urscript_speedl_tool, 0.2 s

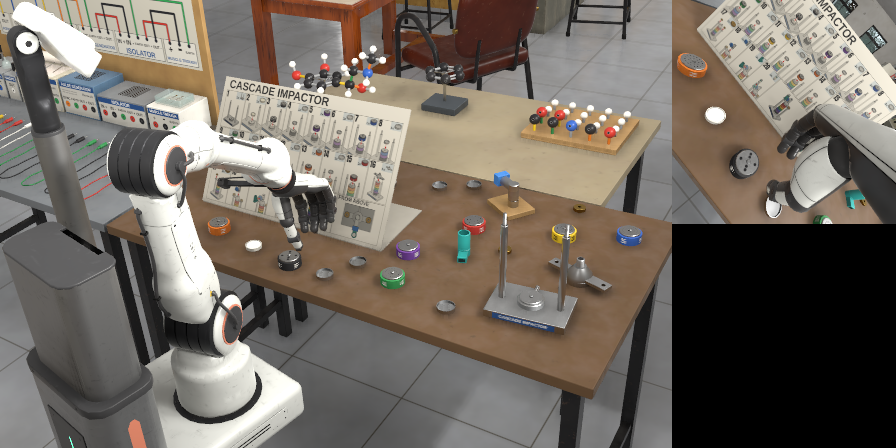R -150 992 1602, 12 99 -2, 29 -2 96, 50, tips 21 31 177, 30 102 178, 6 102 178, -18 103 173, -39 106 155. Base. Camera 1083, -4 52 85, 100 7 0

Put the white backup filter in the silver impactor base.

speedl(in_tool([0.226, 0.073, 0.004, 0.01, -0.05, -0.05]), a=5)
rq_move(162)
set_thumb([0.000, 0.000, 0.000])
set_index([0.000, 0.000, 0.000])
set_middle([0.000, 0.000, 0.000])
set_ring([0.000, 0.000, 0.000])
set_little([0.000, 0.000, 0.000])
set_base([0.000, 0.000, 0.00])
